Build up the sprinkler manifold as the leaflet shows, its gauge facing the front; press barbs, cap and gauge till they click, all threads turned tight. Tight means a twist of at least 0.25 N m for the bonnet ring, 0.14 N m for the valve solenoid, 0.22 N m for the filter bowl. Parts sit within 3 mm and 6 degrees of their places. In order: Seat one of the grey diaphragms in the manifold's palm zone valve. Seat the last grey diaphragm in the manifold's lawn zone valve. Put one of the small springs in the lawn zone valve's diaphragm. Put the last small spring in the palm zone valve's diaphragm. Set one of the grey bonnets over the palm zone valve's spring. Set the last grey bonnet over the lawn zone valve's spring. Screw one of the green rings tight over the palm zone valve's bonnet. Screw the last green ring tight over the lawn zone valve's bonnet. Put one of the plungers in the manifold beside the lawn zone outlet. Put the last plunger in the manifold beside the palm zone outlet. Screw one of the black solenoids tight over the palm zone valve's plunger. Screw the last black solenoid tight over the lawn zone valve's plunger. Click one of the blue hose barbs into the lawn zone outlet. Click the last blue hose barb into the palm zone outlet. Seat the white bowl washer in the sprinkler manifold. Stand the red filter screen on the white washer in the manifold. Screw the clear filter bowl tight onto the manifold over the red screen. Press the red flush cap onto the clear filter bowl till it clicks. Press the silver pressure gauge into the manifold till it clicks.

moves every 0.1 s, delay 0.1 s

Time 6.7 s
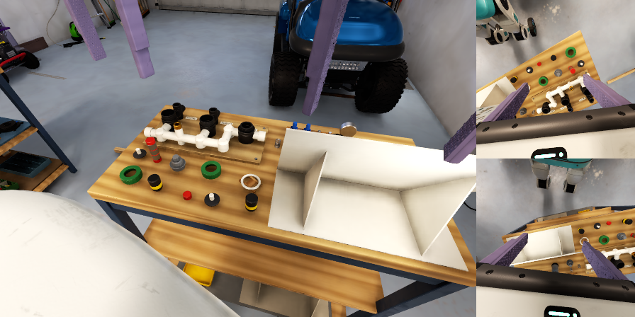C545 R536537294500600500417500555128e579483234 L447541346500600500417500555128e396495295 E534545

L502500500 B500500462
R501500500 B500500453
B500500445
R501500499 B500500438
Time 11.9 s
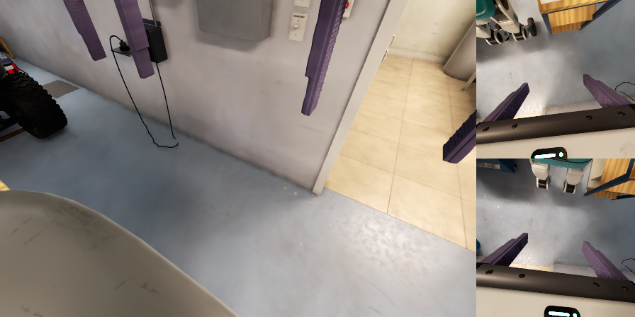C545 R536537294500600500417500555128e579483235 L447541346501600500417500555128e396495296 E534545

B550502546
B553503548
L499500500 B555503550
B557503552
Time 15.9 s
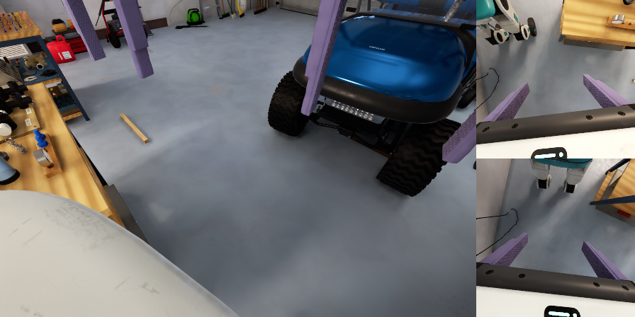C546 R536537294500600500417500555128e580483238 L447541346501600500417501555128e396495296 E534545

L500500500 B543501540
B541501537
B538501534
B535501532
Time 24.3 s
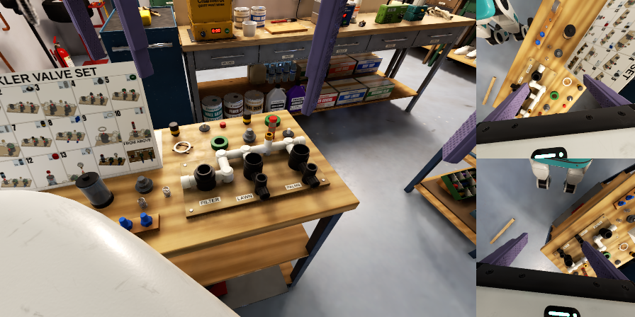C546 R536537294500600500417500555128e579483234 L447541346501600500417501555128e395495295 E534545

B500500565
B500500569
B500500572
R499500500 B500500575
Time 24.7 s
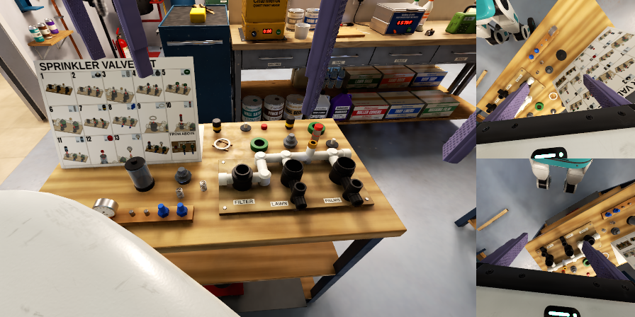C546 R536537294500600500417500555128e578483237 L447541346501600500417501555128e393495292 E534545

L499500499 B500500578
B500500580
B500500581
L500500500 B500500582
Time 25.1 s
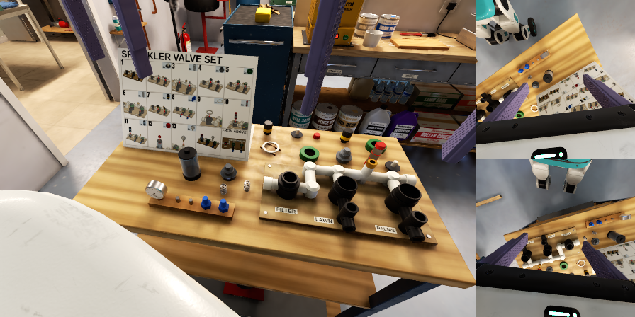C546 R536537294500600500417500555128e579483235 L447541345501600500417501555128e395496295 E534545

B500500583
B500500583
B500500582
B500500581
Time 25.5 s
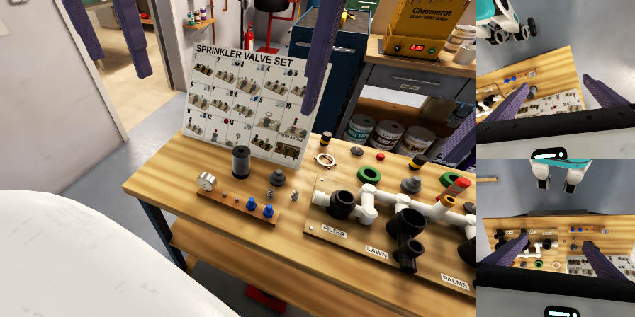C546 R536537294500600500417500555128e579483235 L447541346501600500417501555128e395496295 E534545

B500500580
B500500578
B500500575
B500500572
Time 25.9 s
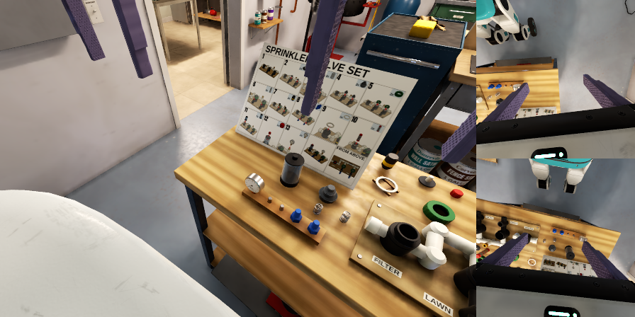C546 R536537294500600500417500555128e579483235 L447541346501600500417501555128e395496295 E534545

B500500568
B500500564
B500500560
L501500500 B500500556
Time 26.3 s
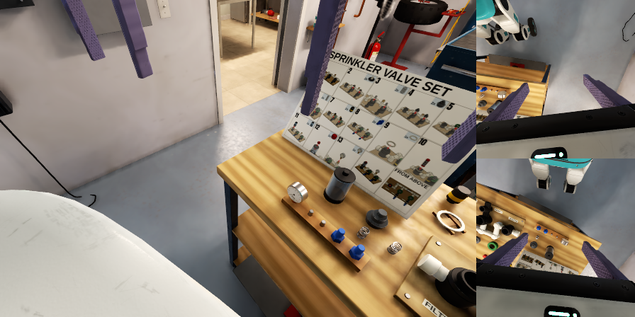C546 R536537294500600500417500555128e579483235 L447541346501600500417501555128e395496295 E534545

B500500551
B500500545
R501500500 B500500539
B500500533
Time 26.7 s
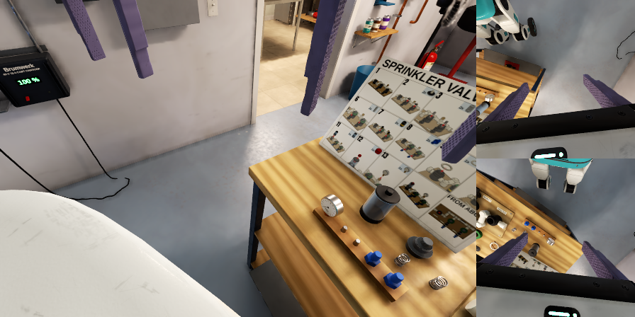C546 R536537294500600500417500555128e579483236 L447541346501600500417501555128e394495294 E534545

B500500528
L501500500 B500500521
B500500515
R501500500 L501500501 B500500508
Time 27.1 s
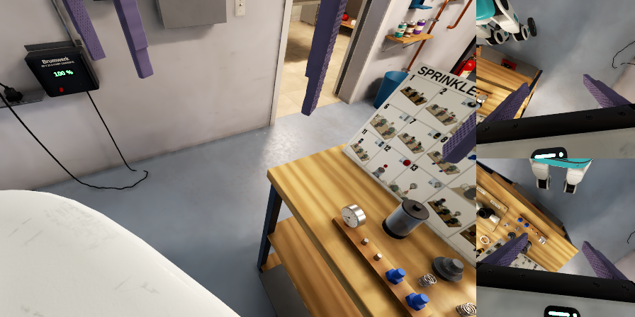C545 R536537294500600500417500555128e579483234 L447541346501600500417501555128e396495295 E534545

hold
hold
hold
hold
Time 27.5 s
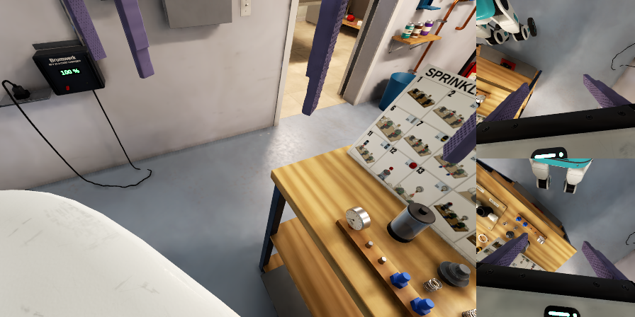C545 R536537294500600500417500555128e579483234 L447541346500600500417500555128e396495295 E534545

hold
E489500
E467499
E438498
E407496
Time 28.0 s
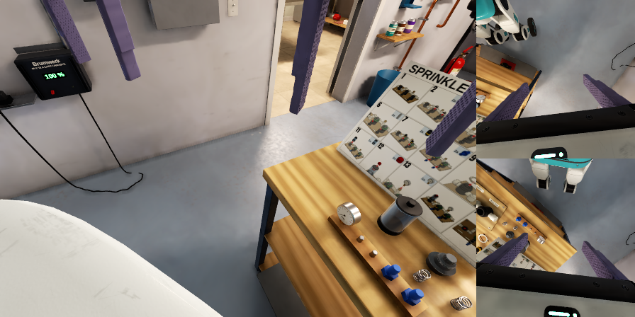C545 R531537297500600500413500549128e579483241 L438541341500600500413500549128e391495287 E529545

E380495
E360495
E348495
E345494
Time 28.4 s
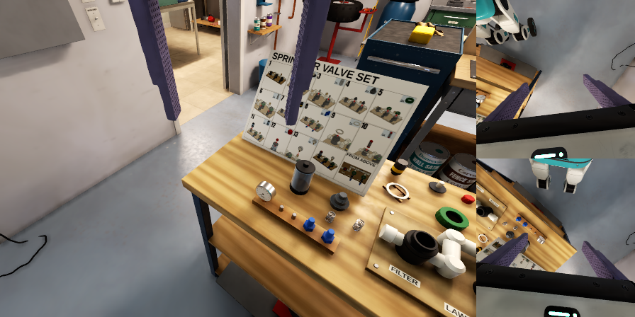C544 R485538301500600500401500490128e557483283 L384541284500600500401500490128e377496213 E494544

E351494
E367495
E390496
E420497
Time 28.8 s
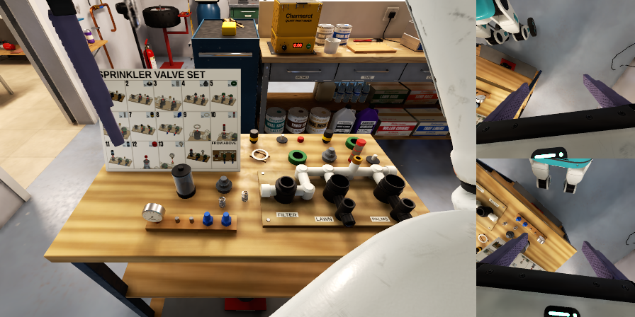C543 R448538282500600500421500439128e519484304 L371542214500600500421500439128e403496150 E463542

E453498
hold
hold
hold
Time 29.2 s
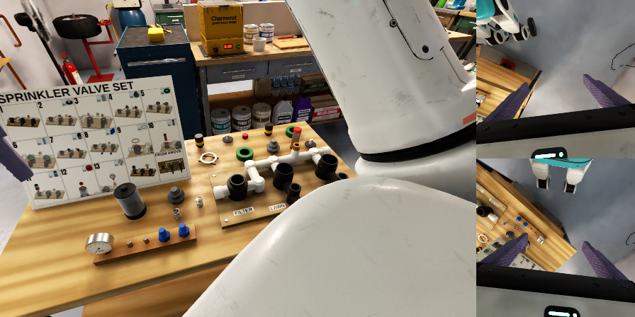C542 R438538269500600500436500423128e502484306 L377542186500600500436500423128e422496130 E450542

hold
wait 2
R510504510500500500460
R520508522500500500460
R528512531500500500460
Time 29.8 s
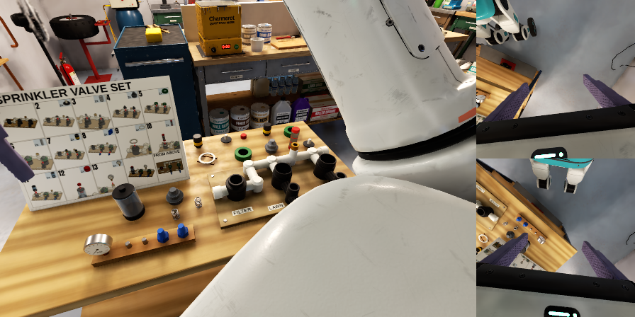C542 R441540272500600500436500423128e506485312 L377542186500600500436501423128e422496130 E450542

R533515535500500500460e535506531
R534516535500500500460e538508530
R534516535500500499460e537511529
R534517537500500499471e537514527
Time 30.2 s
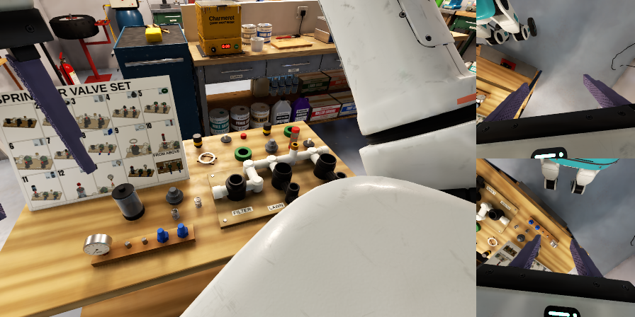C542 R455546287499600500436499423048e522489325 L377542186500600501436501423128e422496130 E450542

R534517537e538517524
R534517536e538519521
R534516536e538521518
R534516536e539523515
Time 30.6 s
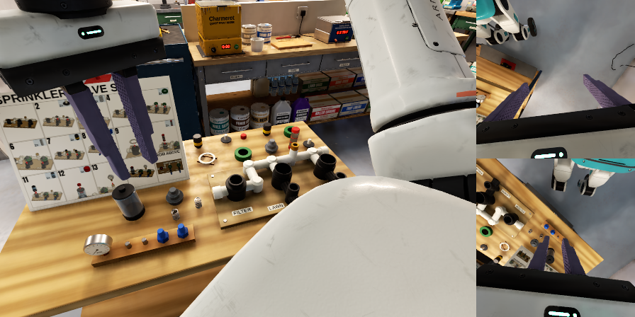C542 R468553302499600500436499423030e536495334 L377542186500600500436501423128e422496130 E450542

R534516536e539524512
R534516536e539525509
R534516537e538526506
R534515537
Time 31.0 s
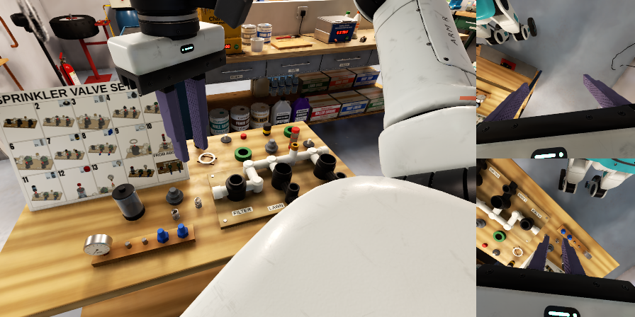C542 R483560318499600500436499423030e554506339 L377542186500600501436501423128e422496130 E450542

R535515536
R535515536
R534515537
R534514537
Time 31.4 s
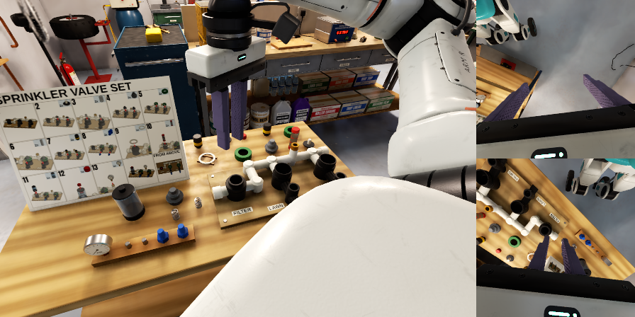C542 R498567334499600499436499423030e571520340 L377542186500600500436501423128e422496130 E450542

R535514536
R535514536
R535514537
R535514537
